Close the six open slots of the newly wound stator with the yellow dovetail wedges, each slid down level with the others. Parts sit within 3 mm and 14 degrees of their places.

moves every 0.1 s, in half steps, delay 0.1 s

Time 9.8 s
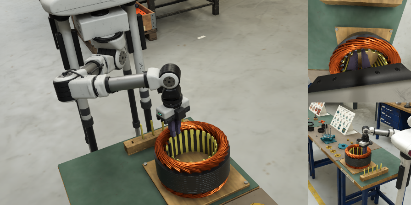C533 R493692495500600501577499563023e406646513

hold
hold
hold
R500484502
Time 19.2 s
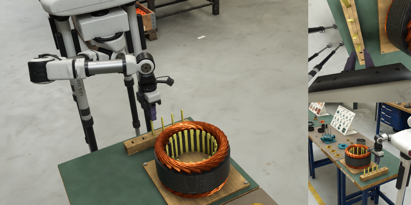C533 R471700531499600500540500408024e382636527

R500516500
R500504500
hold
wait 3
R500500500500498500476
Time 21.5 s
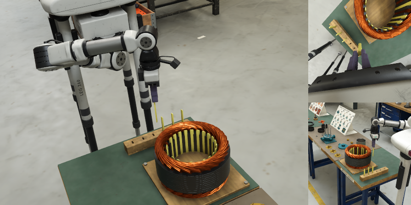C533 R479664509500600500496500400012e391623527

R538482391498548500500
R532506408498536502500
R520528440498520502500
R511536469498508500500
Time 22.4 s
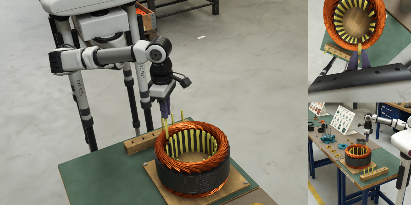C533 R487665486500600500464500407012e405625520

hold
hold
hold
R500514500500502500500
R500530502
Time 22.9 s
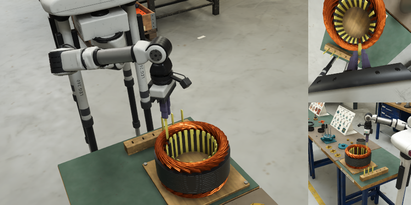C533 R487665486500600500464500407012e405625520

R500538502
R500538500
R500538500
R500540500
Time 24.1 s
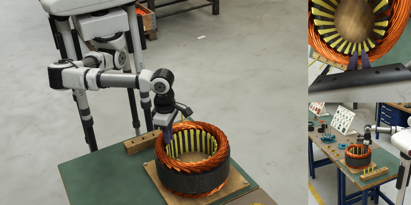C533 R487692486500600499463499407012e402636517

R500500500
hold
R500500500500500502512
hold
R500500500500500500500
hold
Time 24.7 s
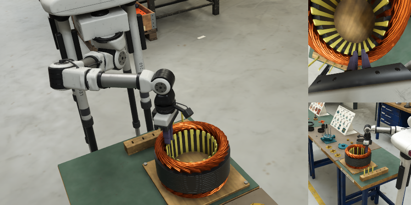C533 R487692486499600499463499407012e402636516

hold
hold
hold
hold
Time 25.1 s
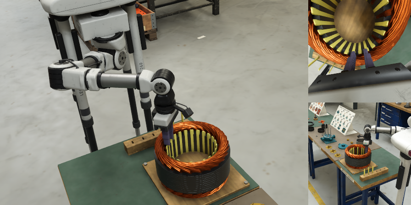C533 R487692486500600499463499407024e402636516

R500484502
R498466510500498500500
R493462541500486500500
R490468575500470500500
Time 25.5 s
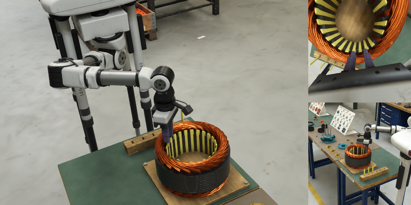C533 R487689487500600499463499407024e402635517

R485484603500454500500
R483502617502440500500
R484520621502434500500
R484532621502434500500
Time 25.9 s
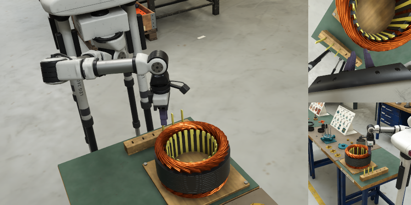C533 R483686511500600499502499400024e393634521

R484546611502442500500
R486558595502454498500
R492560561502474498500
R495554528502490500500
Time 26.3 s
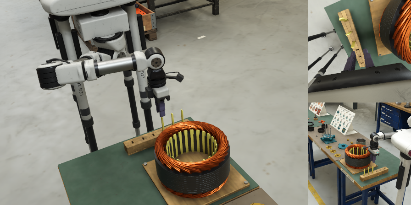C533 R480697533500600499540499408024e391640520

R501536508
R500516502
R500506500
hold
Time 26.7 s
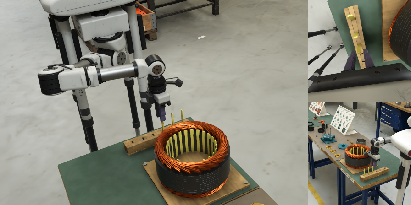C533 R480703535500600500541500409024e391642520

hold
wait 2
R500498500500500500476
hold
R500500500
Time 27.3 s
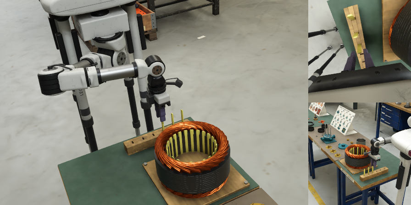C533 R480703535500600500541500409024e391642520

hold
hold
hold
R500492500e502506498
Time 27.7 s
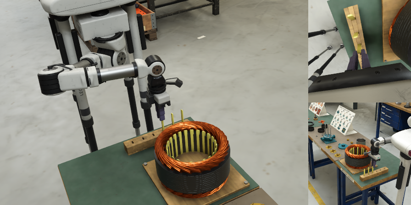C533 R480703535500600500541500409012e391642520

R500478500e500500500
R500452498e499480506
R500420498
R504398490500510500500
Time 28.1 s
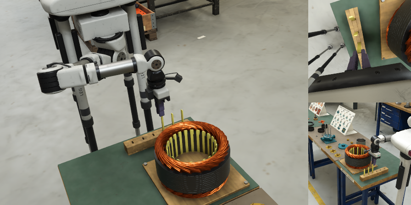C533 R480692535500600500541499409012e391638521

R508392475502524500500
R515398456502544500500
R525408435500564502500
R532422418500576502500e538456500
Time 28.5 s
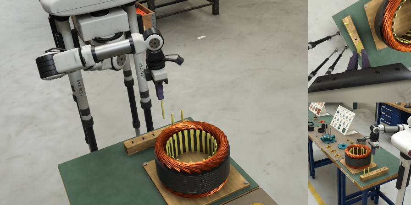C533 R483673528500600500518500402012e393629523

R536438407498580500500e544478489
R539456399498580500500e550474492
R540466395498580500500e558490483
R542476391498580500500e562500480
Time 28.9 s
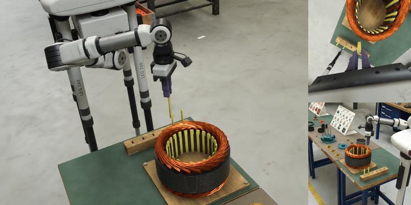C533 R491660507500600500459500409012e402621523

R543490390498580500500e567494485
R543498388498582502500
R543506388498582502500
R541516389496572499500
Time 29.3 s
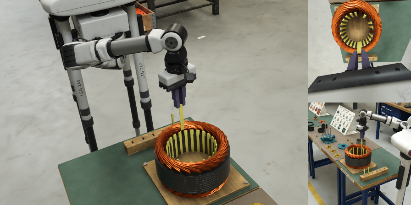C533 R500657484500600501414500449012e418620519

R540526395496556499500
R533532414498536500500
R524534441498516502500
R512530465496506501500
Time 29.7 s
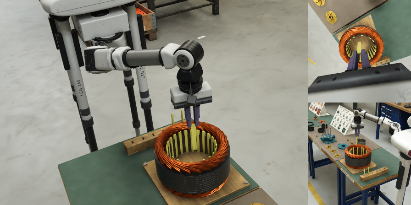C533 R508663462500600501401500484012e438625515

R505520485
hold
R500504500
hold
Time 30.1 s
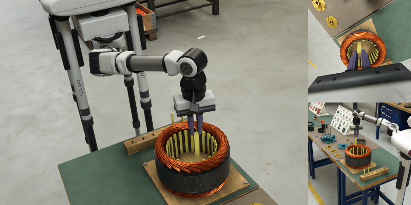C533 R509665460500600499401500485012e439626515

hold
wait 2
R500516498
R500530498502498498500
R500536498
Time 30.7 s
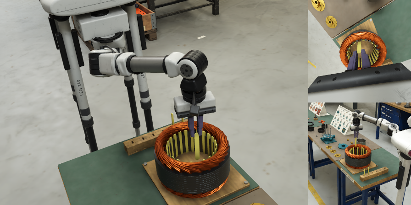C533 R509668460500600499401500484012e439627515

R500536500
R500538500
R502540500
R502554500
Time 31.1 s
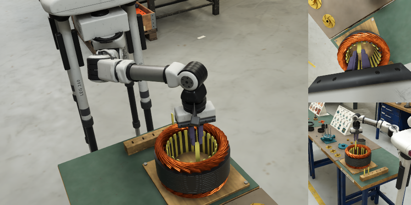C533 R509677460501600500401501484012e437632513

R500568500
R500566500
R500552500
R500530500
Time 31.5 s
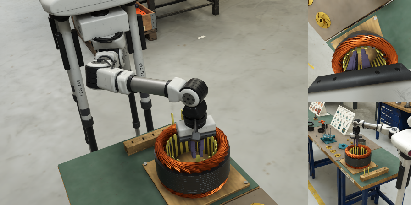C533 R509690460501600500401501484012e434637511

R500516500
hold
hold
hold
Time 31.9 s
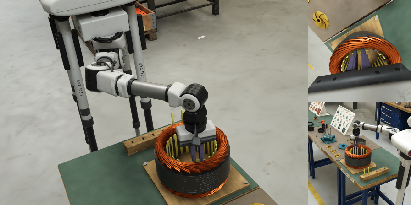C533 R509692460501600500401501484012e434638511

hold
R500500500500500500512
hold
hold
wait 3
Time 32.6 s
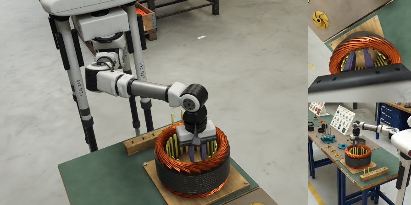C533 R509692460501600500401501484024e434638511

hold
hold
R499486504
R498472512500498500500
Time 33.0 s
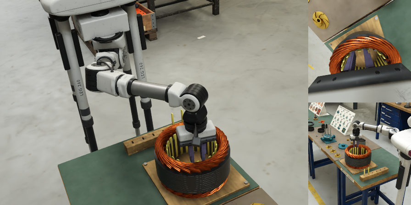C533 R509692460501600500401501484024e434638511

R491468543500490500500
R481472576500476500500
R476476597500450500500
R474482609500428500500
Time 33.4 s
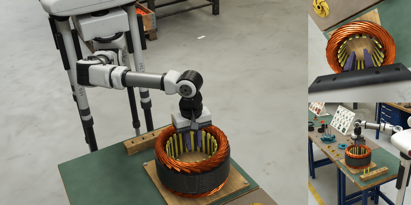C533 R506685472501600499404501470024e427634512

R475488611502418500500
R475492611502416500500
R473496611502414500500
R473500613502412500500
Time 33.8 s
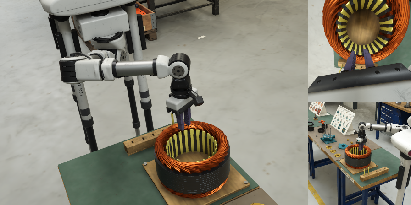C533 R500683499501600499445500416024e411631516

R473506613502412502500e467522501
R473512611502414502500
R476522609502416500500
R476532608502418500500
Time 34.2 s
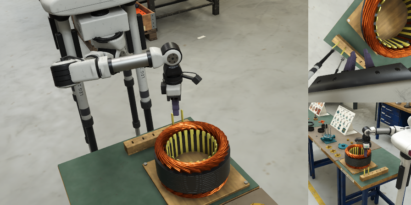C533 R495685520500600499499499400024e406634516

R478550596502436502500
R483566578502458502500
R490566547502478500500
R495554517
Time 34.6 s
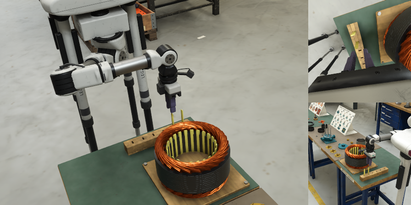C533 R490699539499600499541499409024e404642514

R499532504
R500514502
R500504500
hold
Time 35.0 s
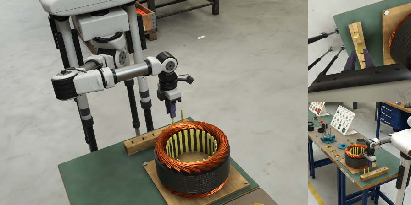C533 R490703540499600500541500409024e404644514

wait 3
R500502500500498500500
R500502500500496500500
R500502500
hold
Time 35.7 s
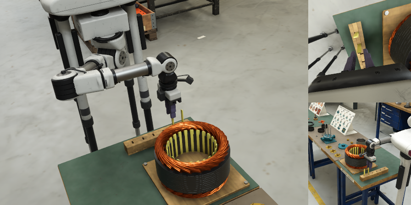C533 R490703539499600500542500409024e404645514

hold
hold
R500500500500500500476
hold
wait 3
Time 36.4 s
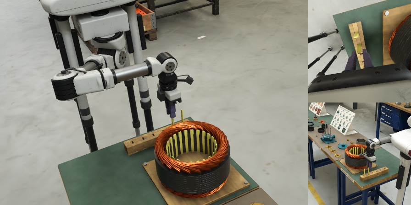C533 R490703539499600500542500409013e404645514

hold
R500492500
R500476500
R500450498
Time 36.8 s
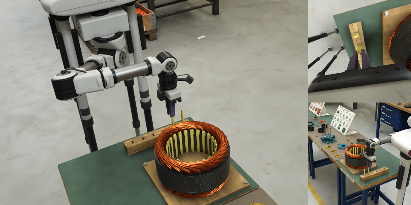C533 R490701539500600500542500409012e404644514

R501420496
R500398488502512500500
R502392474502532500500
R505400456500554500500
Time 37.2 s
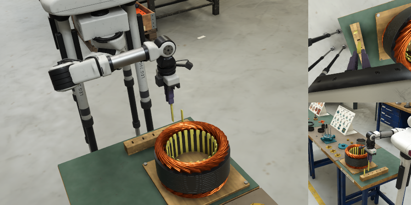C533 R490684538500600500536500407012e404637516

R506414442500572502500
R506430430500582502500
R509444422500586500500e506468513
R508456414498586500500e514492500
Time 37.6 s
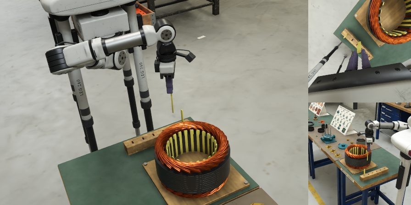C533 R492666524499600501482501402012e403624521

R509466410498584500500e518486501
R511474409498584500500e522480502
R511480407498584500500e528498492
R509488406498584500500e532500491
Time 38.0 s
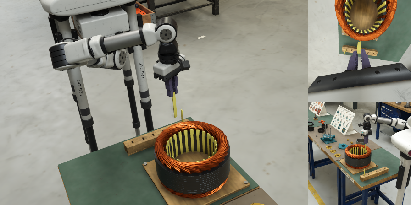C533 R494658502500600501421501439012e409621521

R510496404500584500500
R510498404498584500500
R510504402498584502500
R510514400498578502500
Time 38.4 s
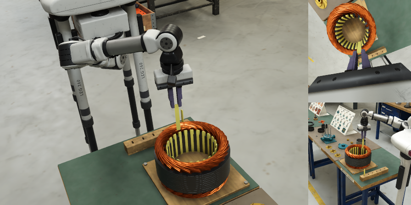C533 R496657481500600501400500499012e417619519

R513524397498566500500
R511530411498546500500
R506534438498524500500
R504530464
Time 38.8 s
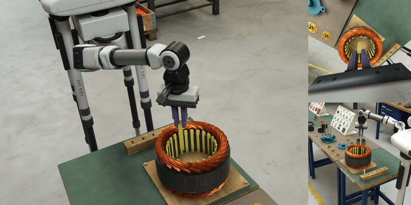C533 R498663463501600501406501535012e428623516

R503520484
hold
R500502500
hold
hold
